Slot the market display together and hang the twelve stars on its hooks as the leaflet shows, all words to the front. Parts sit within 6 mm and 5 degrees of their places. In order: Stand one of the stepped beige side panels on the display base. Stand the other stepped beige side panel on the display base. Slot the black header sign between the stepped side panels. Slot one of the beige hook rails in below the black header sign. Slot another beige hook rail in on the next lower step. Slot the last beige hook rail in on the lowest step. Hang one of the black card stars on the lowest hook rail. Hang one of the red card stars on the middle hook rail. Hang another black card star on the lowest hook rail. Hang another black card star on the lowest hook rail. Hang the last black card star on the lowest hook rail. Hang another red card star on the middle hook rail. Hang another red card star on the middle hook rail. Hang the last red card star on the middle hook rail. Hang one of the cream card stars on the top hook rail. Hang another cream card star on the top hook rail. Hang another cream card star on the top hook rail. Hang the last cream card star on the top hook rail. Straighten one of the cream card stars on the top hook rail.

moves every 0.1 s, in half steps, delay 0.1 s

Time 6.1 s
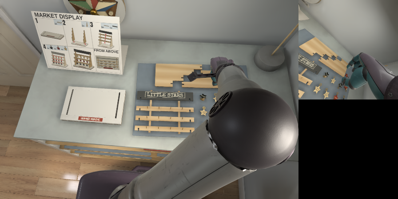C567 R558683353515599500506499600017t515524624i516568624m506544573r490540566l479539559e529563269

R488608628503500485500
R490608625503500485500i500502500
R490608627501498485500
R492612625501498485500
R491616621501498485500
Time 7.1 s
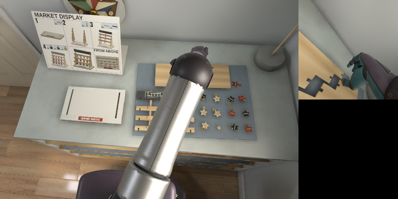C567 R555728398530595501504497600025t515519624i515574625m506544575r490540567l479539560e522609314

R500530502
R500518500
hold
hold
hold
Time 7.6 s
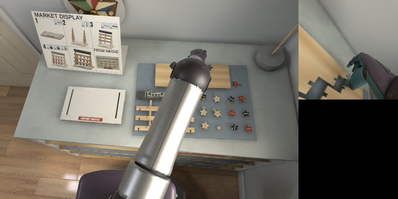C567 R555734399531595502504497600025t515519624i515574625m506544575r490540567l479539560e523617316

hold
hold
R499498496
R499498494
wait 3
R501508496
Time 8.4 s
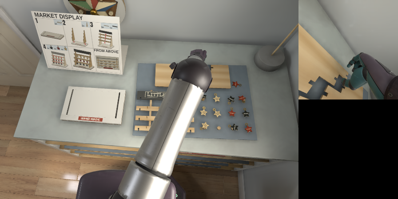C567 R555734398531595502504497600025t515519624i515574625m506544575r490540567l479539560e523617315

R503516493e518520496
R503524493e519524494
R501522496e514524497
R500518498e506522501
R497514497e502516502
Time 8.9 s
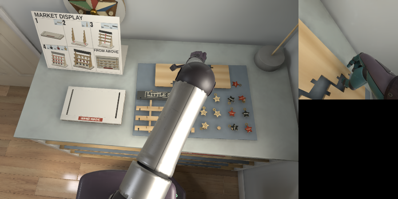C567 R555737398531595502504497600025t515519624i515574625m506544575r490540567l479539560e526620314

R499510496e502514502
Re498508502
hold
hold
hold
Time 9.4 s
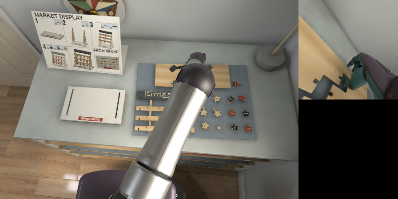C567 R555739398531595502504497600025t515519624i515574625m506544575r490540567l479539560e526621315

Rt501500500
hold
hold
R502498500
R502494500t501500501
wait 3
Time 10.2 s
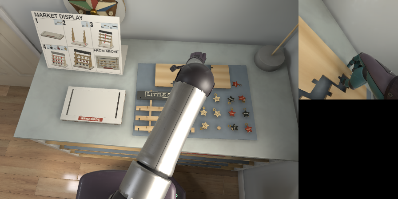C567 R556739398531595502504497600025t516519625i515574625m506544575r490540567l479539560e526621315

hold
Rt500500499
Rt500507499i500495500
Rt500506500
R500498498i500495500
Rt500504500i500495500
Rt499505500i500494500
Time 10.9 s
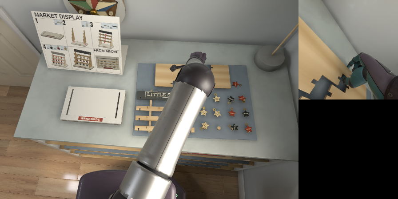C567 R556738398531595502504497600016t516525625i515569626m506544575r490540567l479539560e526621315

Rt499501500i500499500
Rt500505499i500495499m500500499r500500499l500500499
Rt501509497i501491497m500500497r500500497l500500497
R500496498t501511497i501489497l501500497
R500492498t501511497i502488497m500500497r500500497
R498482498m500500497r500500497l501501498
R495472497m500500497r500500497l500500498
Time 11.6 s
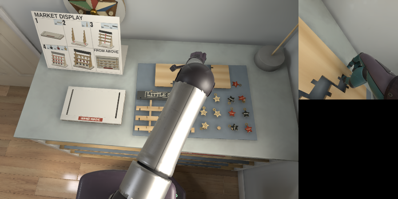C567 R556738398531595502504497600013t516527624i515567625m506544571r490540563l479539557e526621315

R491456498m500500497r500500497l500500498
R485440497m500500497r500500497l500500498
R479422499
R471408498m500500497r500501497l500501498
R461396499
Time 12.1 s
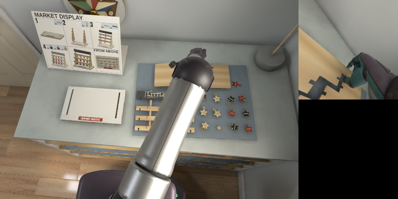C567 R554729398531595502504497600013t516527624i516567625m507544567r491540559l479540554e523612314

R449390499
R436390498m500501498r499501499l500501499
R426392501
R414400501
R406408503r500502499
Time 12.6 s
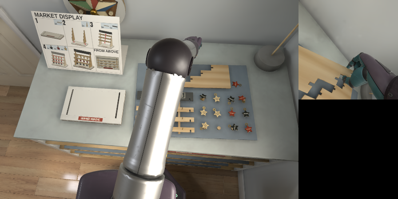C567 R543708398531595502504496600014t516527624i516567625m507545563r490541557l478541552e506594314

R398418503
R392426502e341478485
R384430502e335490478
R373426500e330498467
R365420494e333500452
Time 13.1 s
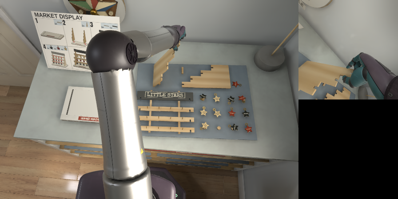C567 R522691399531595502504497600013t516527624i516566625m507545563r490543556l478542551e476585311

R360418481
R359420469498502500500
R359424458496502501500
R360428454
R359430450496502499500
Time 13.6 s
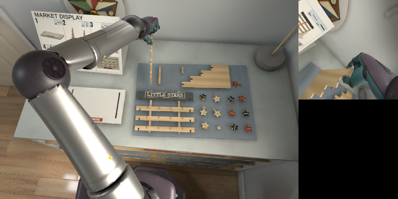C567 R494676396531595502504497600014t516527624i516566625m507545563r490543556l478542551e445584298

R357436449496502499500e388520407
R354444447496504499500e397528407
R351456448e408536410
R348470447496502501500e421538414
R348484447494502501500e428546418
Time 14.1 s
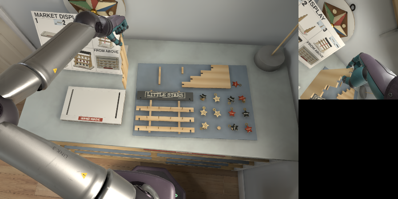C567 R464663386531595499506499600014t516526624i516566625m507545563r490543556l478542551e423586278

R348498447
R348516447494502499500
R348530447496502499500
R350540446496502501500
R353546448496502501500e458570450
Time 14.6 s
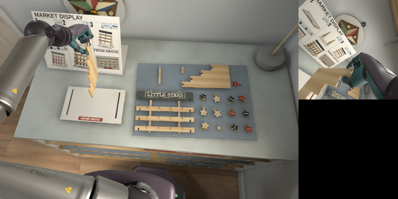C567 R432664375531595496507502600014t516526624i516566625m507545563r490543556l478542551e410596263

R364548451496502501500
R383548457
R410544467498502500500i501490498
R437542475
R463536484
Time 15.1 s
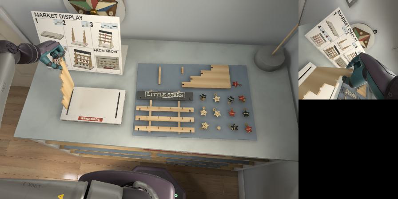C567 R405674366531595493509504600014t516526624i516567626m507545563r490543556l478542551e403609254

R481528490
R495520495
R499512496
hold
hold
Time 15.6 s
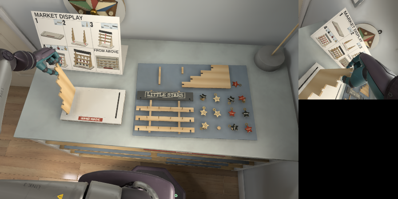C567 R400680364531595493509504599014t516527624i515567626m507545563r490543556l478542551e402613254

hold
hold
hold
hold
R504496499
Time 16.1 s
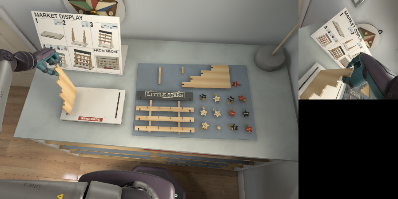C567 R400680364531595493509505599014t516527624i515567626m507545563r490543556l478542551e402613254

hold
hold
R506506499502498502500
R508512498502496502500
R505516497502496502500
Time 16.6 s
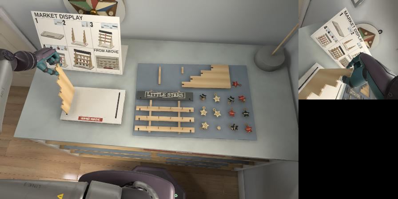C567 R401680364531595493509504600014t516527624i515567626m507545563r490543556l478542551e402613254

R502512498
R494508499
R485504499
R474502502
R463500500
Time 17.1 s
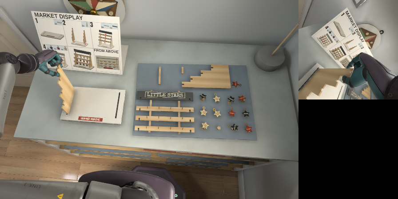C567 R400683364530595495507503600014t516527624i515567626m507545563r490543556l478542551e402614254

R449500503e497528515
R437502504e498536517
R428504506e501536522
R425508505
R429510504
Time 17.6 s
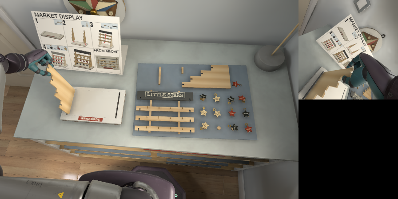C567 R389683365530595495507503600014t516527624i515567626m507545563r490543556l478542551e401619256

R437512504
R449510503
R463508500
R479504499
hold
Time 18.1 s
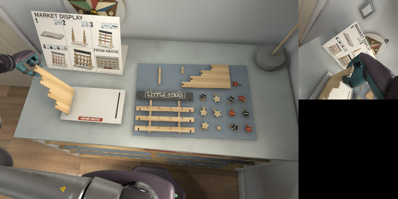C567 R376686367531595495507503600014t516527624i515567626m507545563r490543556l478542551e402624263

hold
hold
hold
R498498498
R494500499
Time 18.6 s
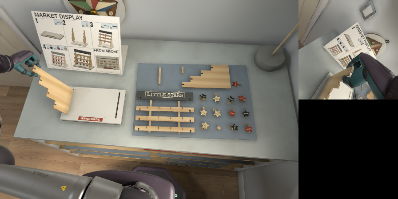C567 R375686366530595495507503600014t516527624i515567626m507545563r490543556l478542551e402624263

R494500499
hold
hold
R501496496
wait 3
R516492496
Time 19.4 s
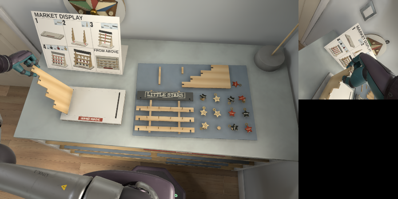C567 R374687367530595495507503600014t516527624i515567626m507545563r490543556l478542551e403625264

R531488493500502500500
R549486491
R559486490e493486469
R563490490e493486469
R564494492
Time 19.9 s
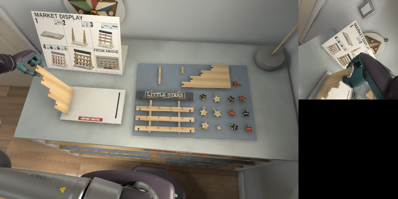C567 R380685366530595494508503600014t516527624i515567626m507545563r490543556l478542551e402622261

R556498493
R550504495
R544508494
R542510494
R536508494
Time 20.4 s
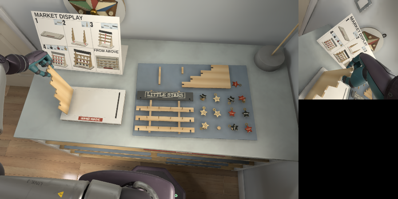C567 R391685365530595494508503600014t516527624i515567626m507545563r490543556l478542551e401619256

R528506496
hold
hold
hold
hold
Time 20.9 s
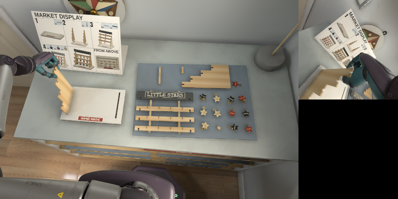C567 R395687365530595494508503600015t516526624i515567626m507545563r490543556l478542551e401618255

Rt500505499i500494498
Rt501500500i500499500
Rt500498500i500502500
Rt500496500i500504500
Rt500493500i501508500m500499503r500499502l500499502
Rt499495500i500506500m500500506r500497503l500499504
Ri500503500m500500506r500498506l500499503
Rm500500506r500499503l501498503
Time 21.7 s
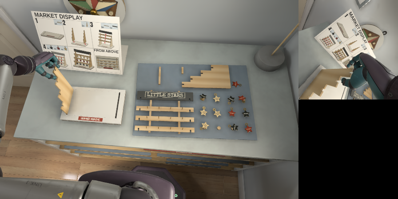C567 R395687365530595494508503600025t515519624i515575626m507544567r490541559l478540554e401618255

R505496497m500499505r500500502l501498503
R509496496m500499504r500500502l501499503
R521490495i500499500
R537486493r500500502l500500502
R560480492r500500502
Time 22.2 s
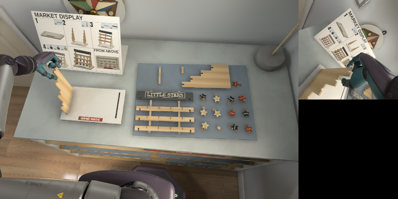C567 R397686365530595494508503600025t515519624i515574626m507543574r490540563l479539558e401618255

R586478491r500500502e505466485
R611486491r500500502
R636502493502500500500
R651520498
R659534503502498500500
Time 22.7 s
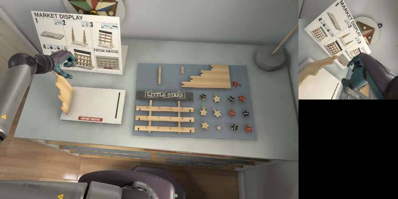C567 R417684364530595495508503600025t515519624i515574626m507543574r490540566l479539559e402610253

R659542506502498500500e532452558
R659546506
R659546506504500499500
R659546506504498499500
R659546506
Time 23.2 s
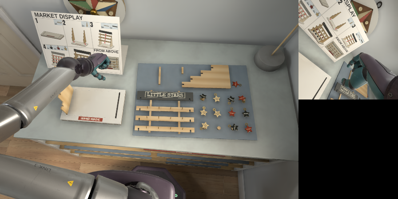C567 R449693366530595496507502600025t515519624i515574626m507543574r490540566l479539559e410598266

R657546505
R655546505
R653544506504498499500
R654542508
R656542507
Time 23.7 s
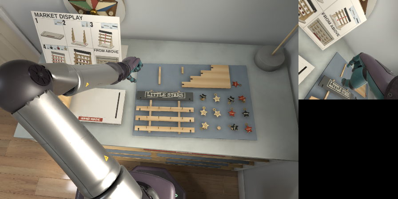C567 R481704368531595498506501600025t515519624i515574626m507543574r490540566l479539559e441581293

R656542507504498501500
R658544507
R658546507
R659546507504500501500
R656552507504498501500
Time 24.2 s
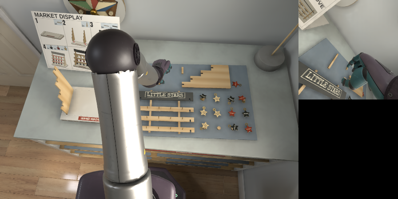C567 R512713370531595500505499600025t515519624i515574626m507543574r490540566l479539559e481582309

R651562506
R632572505
R595578503
R555574500
R524560499
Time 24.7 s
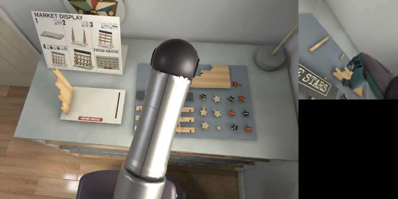C567 R539726372531595501504498600025t515519624i515574626m507543574r490540566l479539559e511594312

R508542498502500500500
R502524498
R500512498
hold
hold
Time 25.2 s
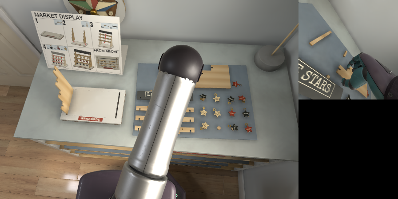C567 R541734372531595502504497600025t515519624i515574626m507543574r490540566l479539559e515602314

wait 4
R498498498
hold
hold
hold
R500508500
R500518500502500500500
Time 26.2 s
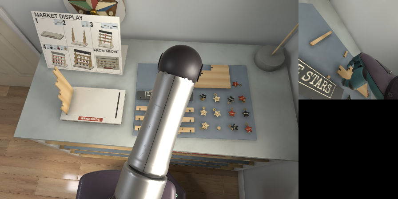C567 R540734372531595502504497600025t515519624i515574626m507543574r490540566l479539559e515602315

R498524500
R500522500
R500518498
R500512498
hold
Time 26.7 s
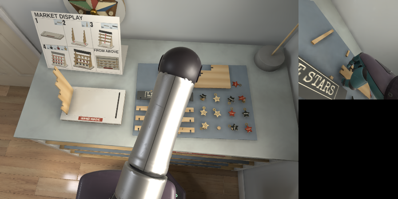C567 R540738373531595502504496600025t515519624i515574626m507543574r490540566l479539559e515606316

hold
hold
hold
Rt500505500i500494500
hold
Rt500505500i500494500
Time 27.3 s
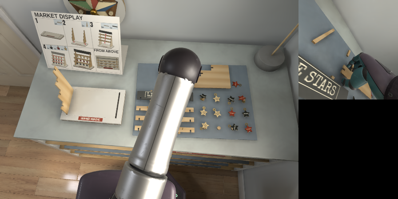C567 R540739373531595503504496600023t515520624i515573626m507543574r490540566l479539559e515607316

Rt500505500i500493500
Ri500494500
Rt500501500i500497499
Rt501506499i501493498m500500499r500500499l500501499
Rt501511497i501489496m500500497r500500497l501501497
R502496498i501490497
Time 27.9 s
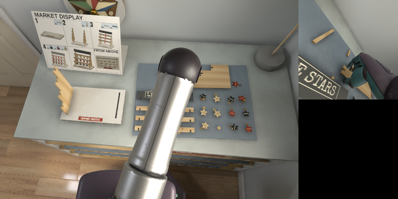C567 R540739373531595503504496600015t515524625i515566626m507543574r490540566l478539559e515607316

R502492498t501512497i501489497m500500497r500500497l501501497
R502480498m500500497r500500497
R504470499t501511498m500500497r500500497l500500498
R508452498m500500497r500500497l500500498
R514436497
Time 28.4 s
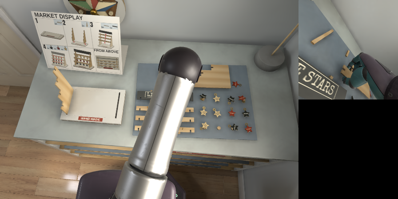C567 R541737373531595503504496600014t515525624i515565625m507543569r490540561l479540555e515605315

R522418497m500500497r500501497l500501498
R532402497
R544390496m500500497l500501498
R558384495m500501498r499501499
R570384494
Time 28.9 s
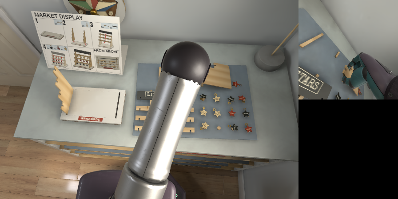C567 R545720373531595503504496600014t515525624i515565625m507543565r490541557l478541552e517592309

R583390493
R595398493m500501499r500501499
R605406492
R615416492
R621426491
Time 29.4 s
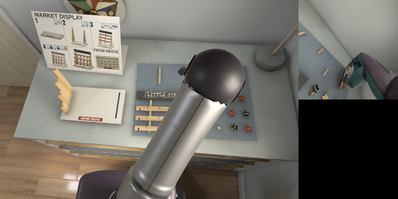C567 R562699372531595502504496600015t515525624i515565625m507545563r490542556l478541551e527579294

R603432491500488502500
R567430489500466502500
R509436488500440502500
R442448487500414502500e616568371
R385466490503396503500e599584395
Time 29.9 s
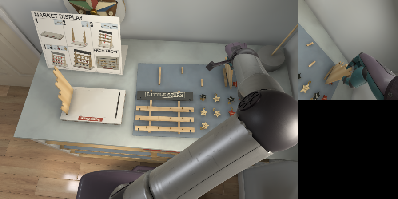C567 R579685370530595506489497599015t515525624i515565625m507545562r490542556l478541551e548582273

R351478493503386503500e580596430
R337484494503382505500e560598466
R330486494503382505500e541594501
R327488490501380506500
R323490489501380506500t500511497i502489497
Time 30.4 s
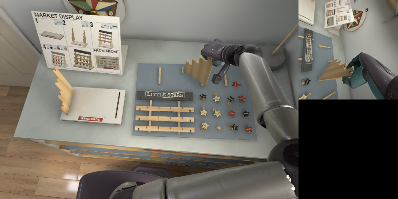C567 R553680369516596524424496565015t515525624i515565625m507545562r490542556l478541551e564599259

R319492488499380506500
R312492488499382506500
R308490487499382504500
R301490484499382504500
R297490483499382504500
